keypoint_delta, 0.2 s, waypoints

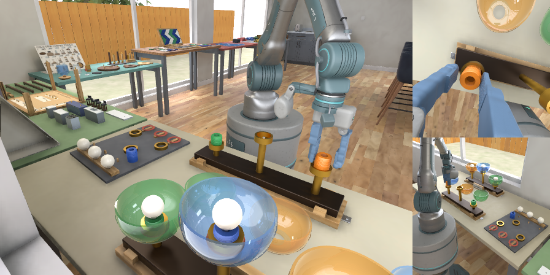R 294 330 562, 0 100 -1, -78 0 63, 46. Base. Camera 484, 0 44 90, 100 -1 0

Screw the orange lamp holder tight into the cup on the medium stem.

R500500499486501513515501489 B500500500
